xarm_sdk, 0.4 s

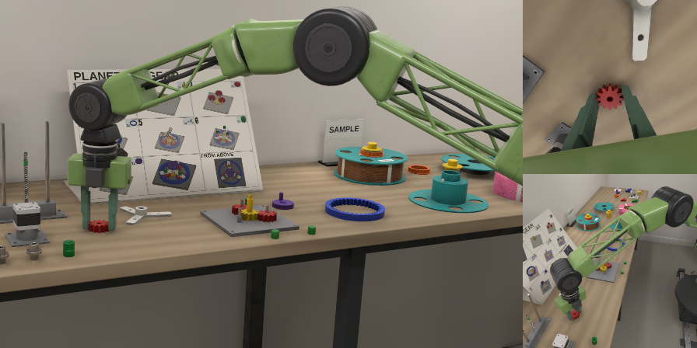R 1116 153 5, 0 0 -100, -92 -40 0, 39. Base. Camera 183 1369 521, 42 -87 -25, -89 -45 6
arm.set_servo_cartesian([1116.0, 153.4, 4.5, 180.0, 0.0, -66.4])
arm.set_gripper_position(315)
base.move(0.0, 0.0, 0.0)

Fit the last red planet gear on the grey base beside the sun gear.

arm.set_servo_cartesian([1102.7, 141.5, 24.5, 180.0, 0.0, -68.4])
arm.set_gripper_position(240)
